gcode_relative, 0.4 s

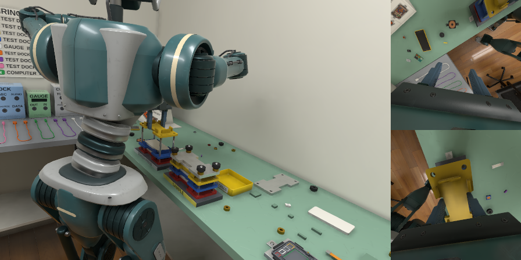R 348 47 964, 0 0 -100, 87 -50 0, 52. L 400 310 1129, 1 0 -100, -96 -26 -1, 65. Base. Camera -527 -470 1269, 89 35 -29, 39 -91 11

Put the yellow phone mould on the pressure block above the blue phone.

T1 G91 G1 X0.1 Y0.3 Z-13.5 A0.0 B0.2 C0.3 S41.8
